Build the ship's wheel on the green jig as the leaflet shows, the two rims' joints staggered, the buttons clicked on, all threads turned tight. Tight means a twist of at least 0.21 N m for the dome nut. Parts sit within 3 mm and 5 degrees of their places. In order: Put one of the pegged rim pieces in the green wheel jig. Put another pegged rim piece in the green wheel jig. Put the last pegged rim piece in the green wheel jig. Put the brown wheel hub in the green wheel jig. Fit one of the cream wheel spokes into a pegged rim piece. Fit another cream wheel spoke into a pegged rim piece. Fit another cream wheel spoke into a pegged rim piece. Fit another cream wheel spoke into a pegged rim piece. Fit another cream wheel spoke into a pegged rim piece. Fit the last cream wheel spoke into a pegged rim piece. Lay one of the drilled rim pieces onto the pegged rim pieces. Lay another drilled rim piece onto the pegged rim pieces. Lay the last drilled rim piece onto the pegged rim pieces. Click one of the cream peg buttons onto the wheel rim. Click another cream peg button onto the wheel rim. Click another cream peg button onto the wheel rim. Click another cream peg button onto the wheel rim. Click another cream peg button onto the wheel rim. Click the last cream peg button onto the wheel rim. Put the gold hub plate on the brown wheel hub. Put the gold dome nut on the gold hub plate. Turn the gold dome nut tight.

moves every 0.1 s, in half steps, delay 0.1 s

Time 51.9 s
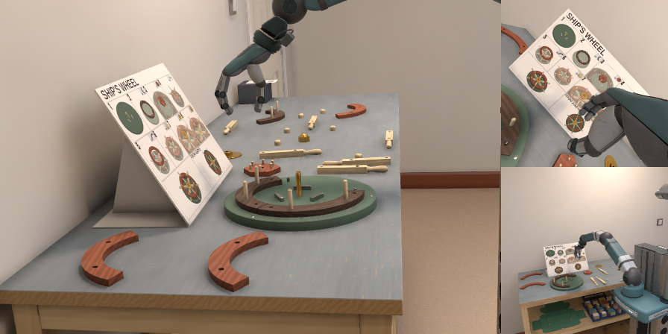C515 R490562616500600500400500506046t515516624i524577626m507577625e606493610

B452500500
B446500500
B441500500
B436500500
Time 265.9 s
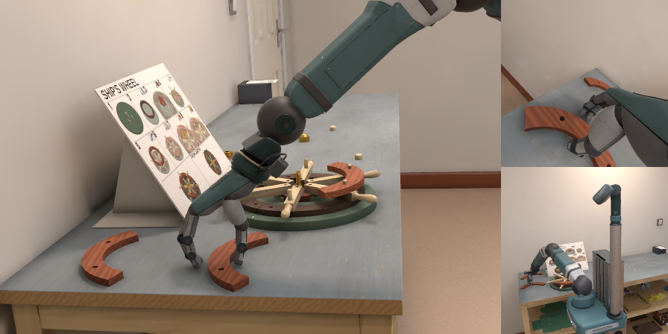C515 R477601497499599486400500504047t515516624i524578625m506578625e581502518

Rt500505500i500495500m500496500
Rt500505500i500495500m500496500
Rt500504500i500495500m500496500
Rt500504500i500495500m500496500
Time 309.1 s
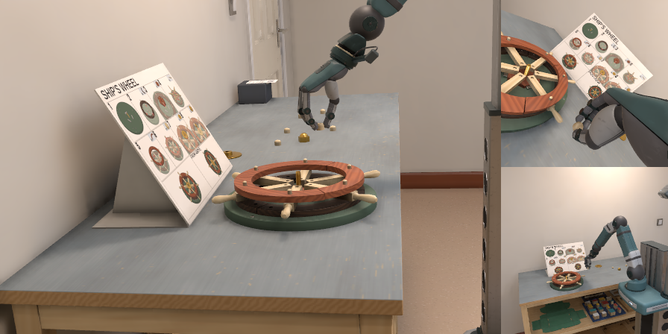C515 R530574614500600500400500496010t515533624i524559625m506556625e626465622

R430502404500484502500
R430502404498486500500
R431502406498486500500
R431500406499486502500
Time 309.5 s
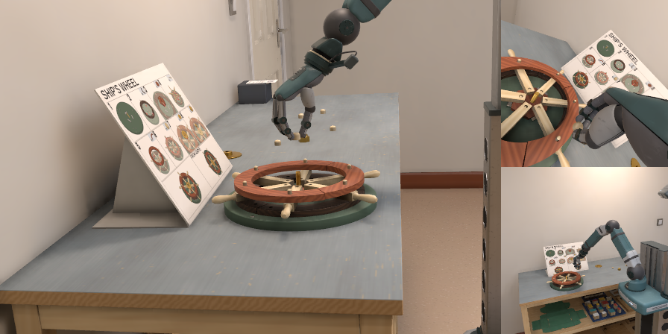C515 R515574594501600500401501483010t515533624i524559625m506556625e615472615

R431500406499486502500
R431500408499488502500
R431502408499488502500
R434504411500490500500
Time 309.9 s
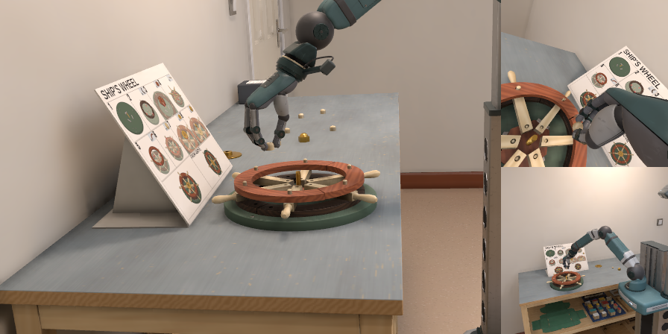C515 R500574575500600500403500474010t515533624i524559625m506556625e604484607

R450518432500492500500
R466534455
R484534477499498502500
R496526493t502506499i499495499m500498499
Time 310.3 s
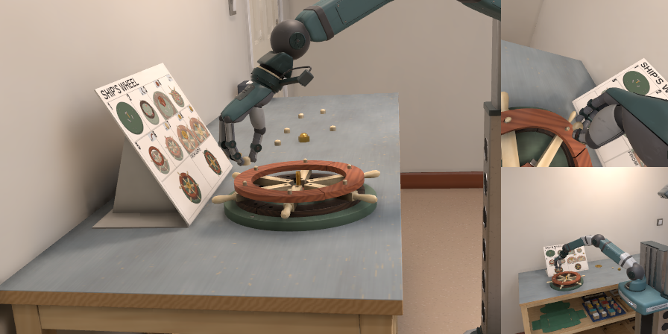C515 R489578561501600500405501468010t515533624i524559625m506556625e595499600

R500516500
R500510500t501506498
R500504500
hold
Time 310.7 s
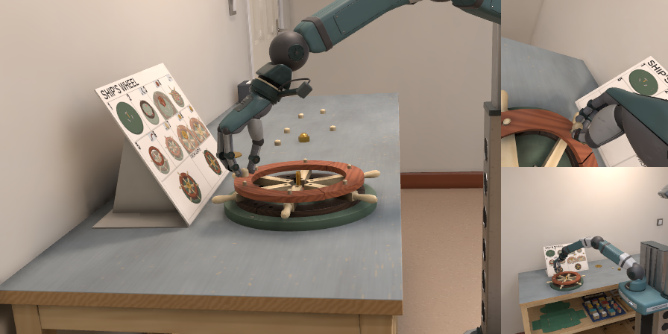C515 R489582560500600500405500468010t516533625i524559626m506556625e594501599

hold
hold
Rt501508498i499495498
hold
hold
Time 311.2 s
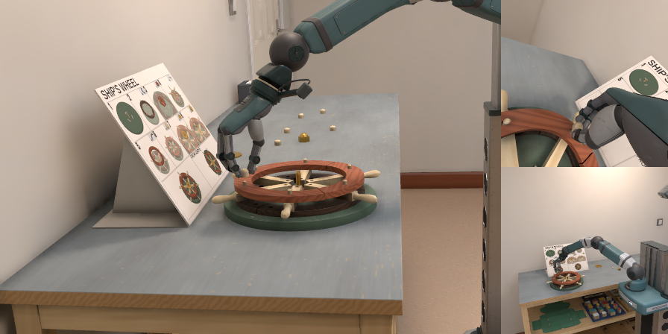C515 R489582560500600500405500468010t516533624i524559626m506556625e594501599

R500502502
R501506504m500497499
R501506504t501508498
R500506502t501509498
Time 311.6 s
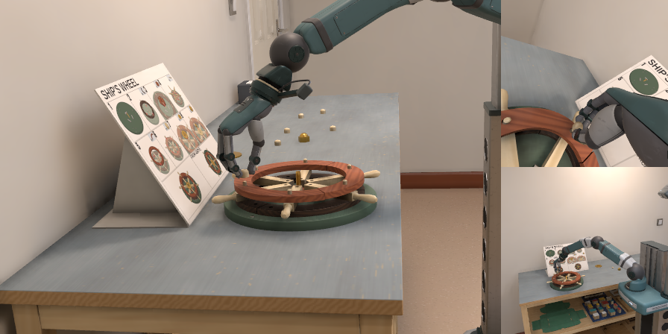C515 R489582560500600500405500468010t516533624i524559625m506556625e594501599

R500504500i499494498
R500504500
hold
hold
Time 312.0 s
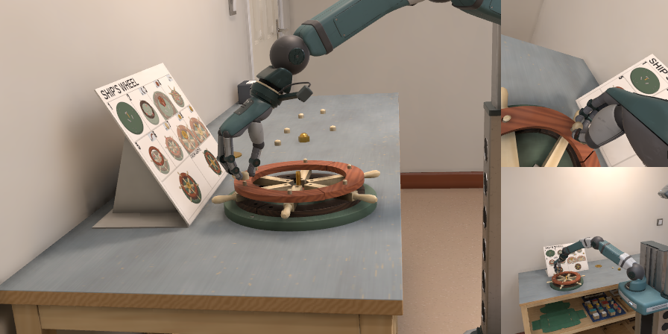C515 R489583560500600500405500468010t516533624i524559625m507556625e594501599

Rt501509497i498494498
hold
hold
R500504500
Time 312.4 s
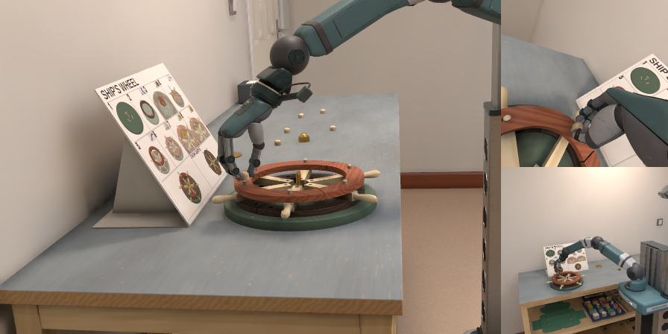C515 R489583560500600500405500468010t516533624i524559625m507556625e594501599

R502508500
R502508500
R500506500
hold
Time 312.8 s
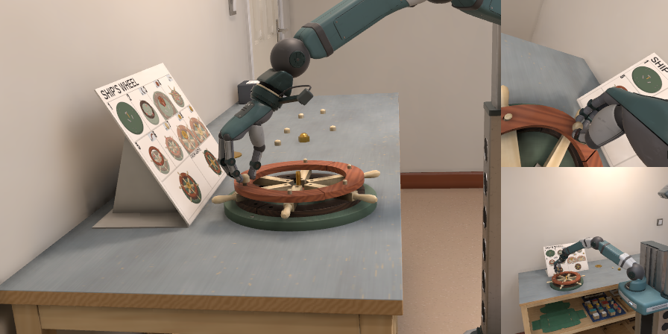C515 R489585560500600500405500468010t516533624i524559625m507556625e594502599

R500504500
hold
hold
hold
Rt500505499i499497499m500498499
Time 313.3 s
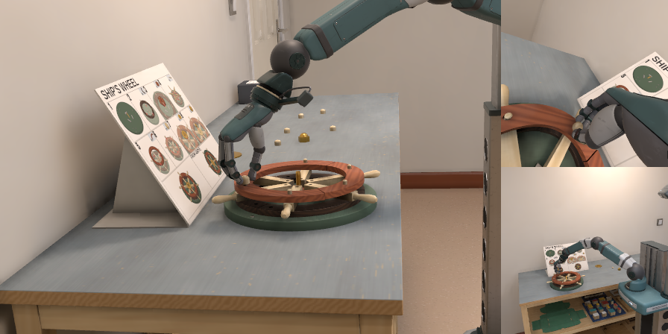C515 R489585560500600500405500468010t516533624i524559625m507556625e594502599

Rt500501500i500499500m500499500
Rt500498500i500502500m500502500
Rt500496500i500504500m500505500
Rt500495500i500506500m500510500
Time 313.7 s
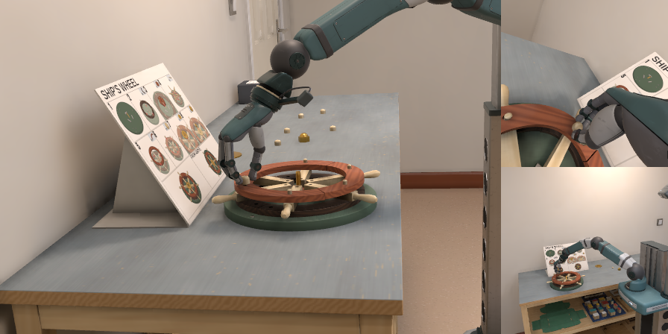C515 R489585560500600500405500468013t516531624i524561626m507557625e594502599

Ri500505500m500509500
Rt499499500i500503500m500505500
Rm500501500
R500492500i500499500
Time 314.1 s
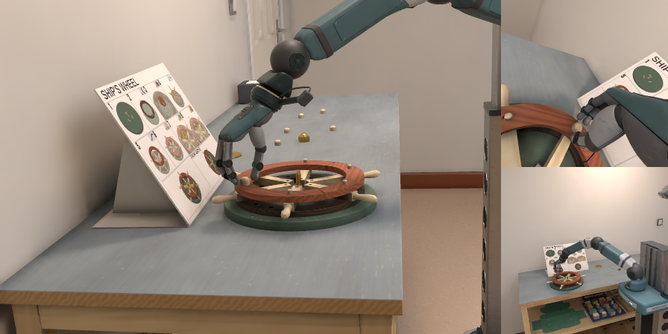C515 R489585560500600500405500468024t515527624i524566626m507566625e594502599

R498480499
R488476495
R477488489
R477502489
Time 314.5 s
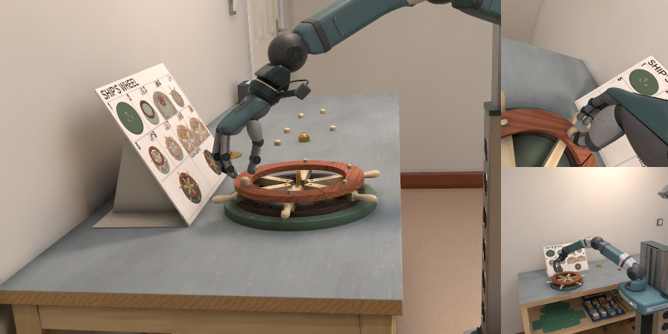C515 R487582560500600500405500468023t515528624i524565626m507566625e594502599

R486510495
R498512499
R500516500
R500518500
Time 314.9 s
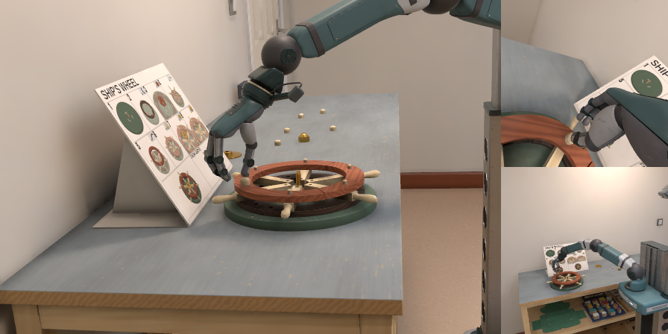C515 R485583558500600500405500468023t515528624i524565626m507566625e592507598

hold
Rt500502500
hold
R500516500500500502500
hold
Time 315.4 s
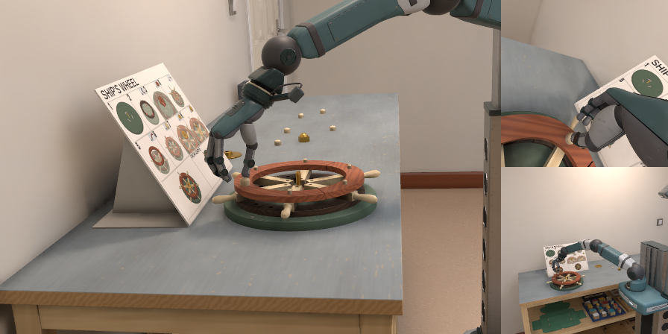C515 R485583558500600500405500468023t515527624i524565626m507566625e591507598

Rt501502500
R498516500
R498518500t501502500
R498522500
R500524500t500503500
R500524500500500500500
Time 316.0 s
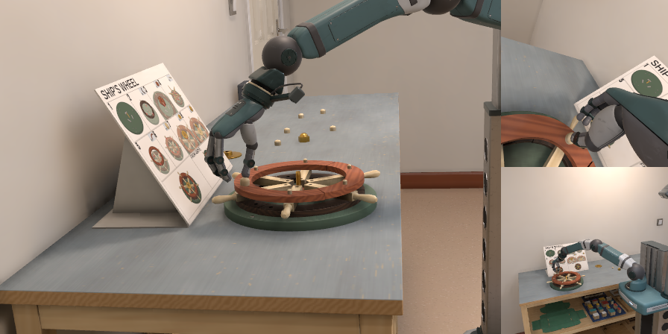C515 R485583559499600500405499468023t515527624i524565626m507566625e591507598

hold
hold
R508484500t501497500i500505500m500505500
R521450503t501496500
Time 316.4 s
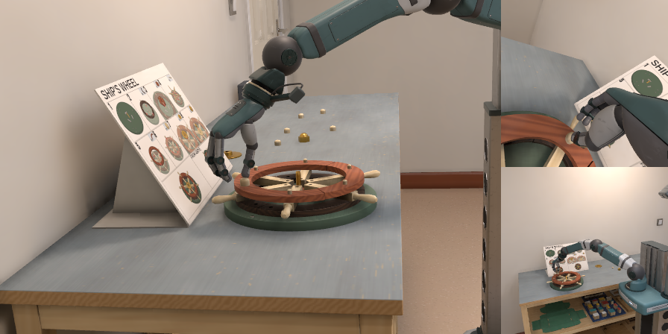C515 R485583558500600500405500468022t515528624i524565626m507566625e591507598

R552446501500498502500t500495500
R585474503500496500500
R596498503500494500500
R598502502t500499500
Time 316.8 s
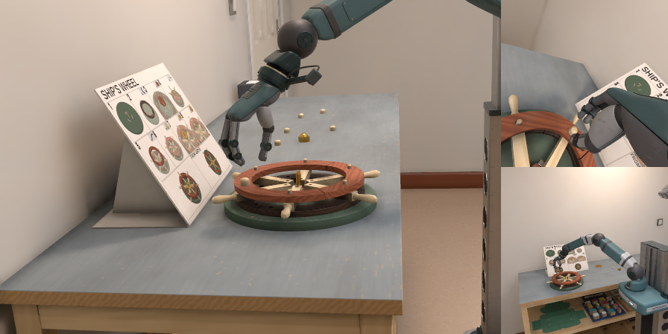C515 R495576559499600500406499466031t515524624i524570626m507571625e599492600

R599502502500494498500
R597502500501494498500
R587504501501494498500
R572502500
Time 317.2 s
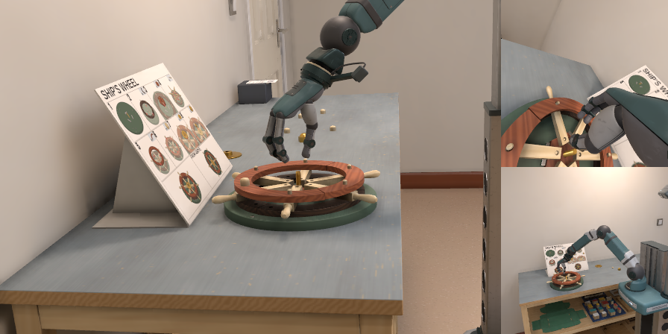C515 R516576560499600500407499463032t515524624i524570626m507571625e612478602

R543502499500498498500
R516502500
hold
hold
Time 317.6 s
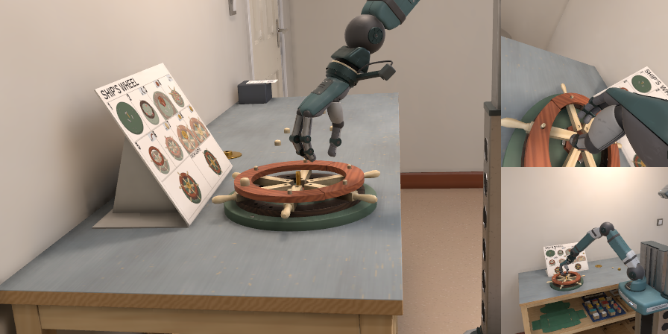C515 R526576560500600500408500461032t515524624i524570626m507571625e617473603

hold
B500500496
B500500489
B500500480
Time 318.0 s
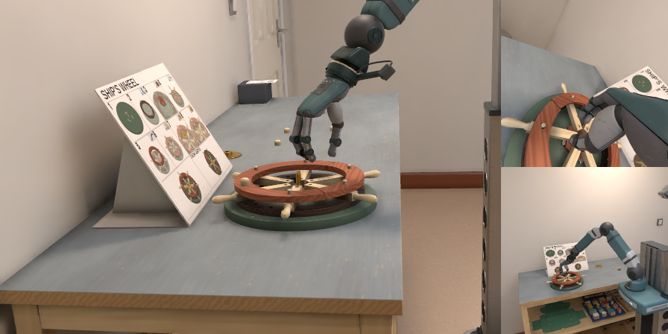C515 R526576560500600500408500461032t515524624i524570626m507571625e617473603

B500500473
B500500466
R498500500 B500500458
B500500451
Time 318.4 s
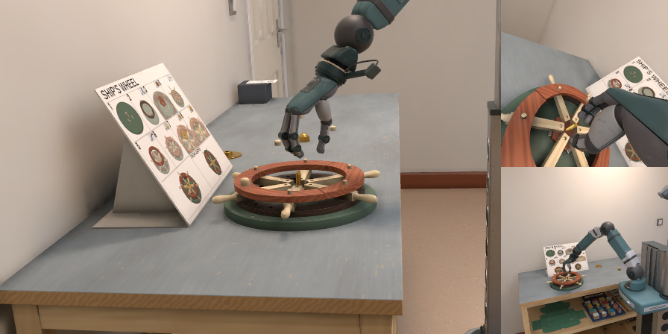C515 R520576571500600500405500468032t515524624i524570626m507571625e615473607

B500500445
R500500502 B500500439
B500500434
B500500429
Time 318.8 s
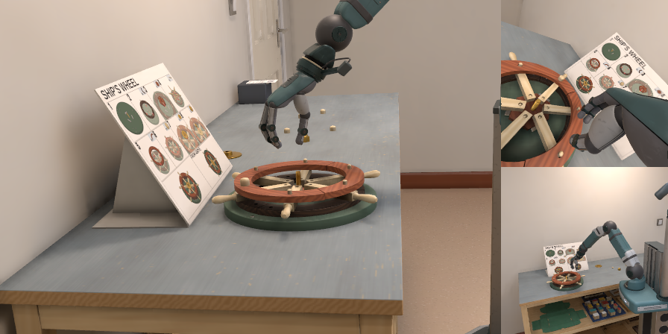C515 R511576596500600500401500484032t515524624i524570626m507571625e610473616

R500500500500500500500 B500500425
B500500421
R500500502 B500500418
B500500416
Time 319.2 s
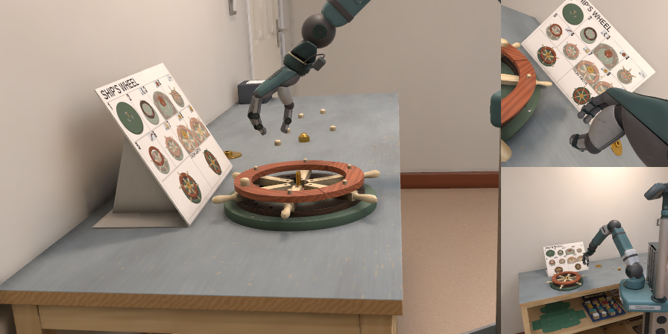C515 R506576631500600500400500505032t515524624i524570626m507571625e607473629

B500500415
B500500414
B500500414
B500500415
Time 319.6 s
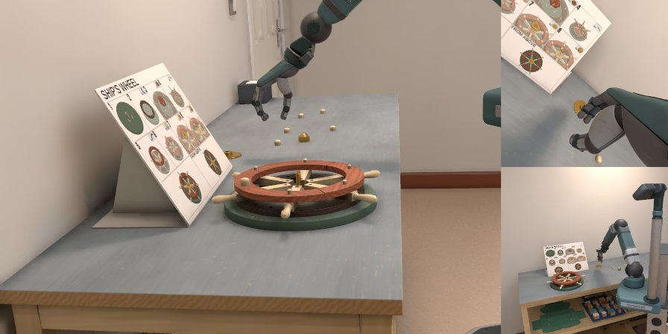C515 R509576672500600500405500530032t515524624i524570626m507571625e607473645

B500500416
B500500418
B500500422
B500500425
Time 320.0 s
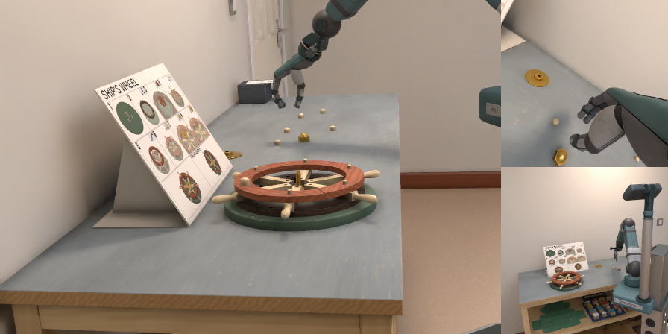C515 R522576710500600500415500553032t515524624i524570626m507571625e610473660

B500500430
B500500435
B500500440
R500498500 B500500446
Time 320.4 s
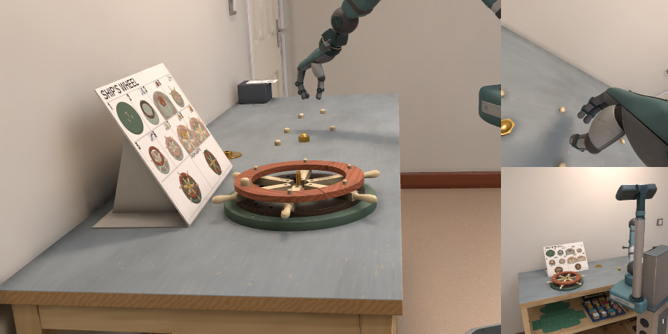C515 R543576742500600500429500571032t515524624i524570626m507571625e618473674

B500500452
R500500500 B500500460
R500500498 B500500467
B500500474
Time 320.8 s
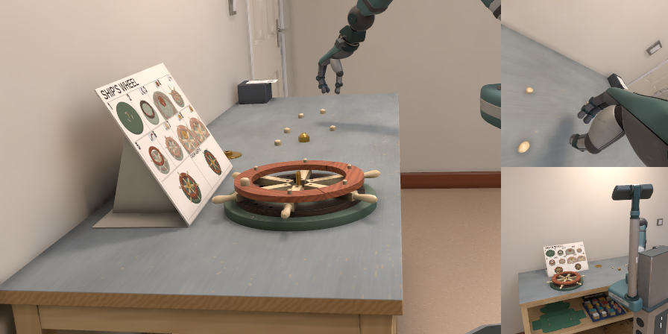C515 R557576757500600500439500579032t515524624i524570626m507571625e622473679

B500500482
R498500499 B500500491
B501500497
B503500500
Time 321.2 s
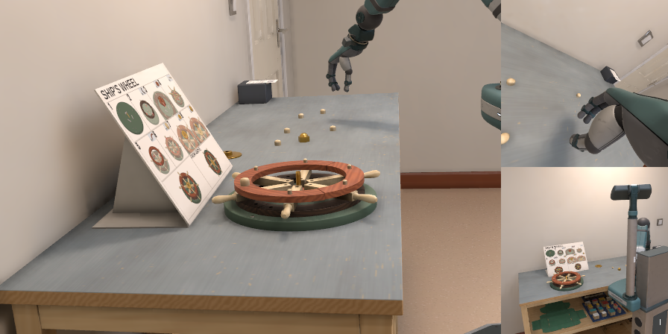C515 R563576763500600500443500582032t515524624i524570626m507571625e624473682

B505500500
B503500498
B501500486
B500500468
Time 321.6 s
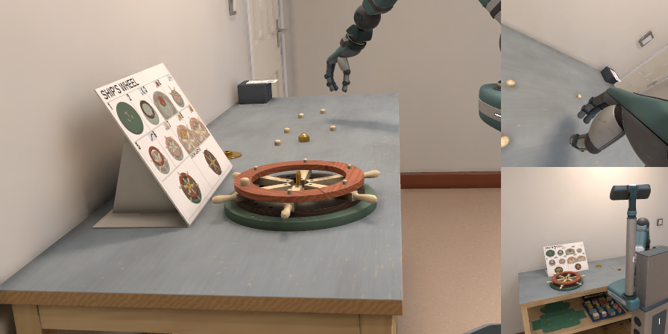C515 R562576763500600500443500582032t515524624i524570626m507571625e623473682

R503500503 B500500451
B500500444
B500500446
B500500458
